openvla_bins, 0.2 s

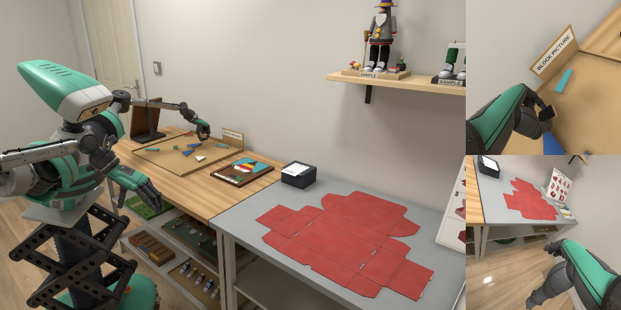R -268 144 959, 3 92 39, 100 0 -8, 96, tips 15 -12 123, 21 106 124, 4 106 125, -13 107 122, -28 104 102. L -170 -96 1936, 2 91 41, -83 24 -50, 11, tips 15 -28 124, 16 -65 125, 7 -43 65, -10 -41 58, -21 -41 53. Base. Camera 725, -3 -92 -39

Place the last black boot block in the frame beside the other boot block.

128 128 128 128 128 128 255 128 128 128 128 128 128 128 128 128 128 128 128 128 128 128 143 143 89 127 123 126 0 128 128 128 128 128 128 128 127 127 128 127 127 128 127 127 128 128 128
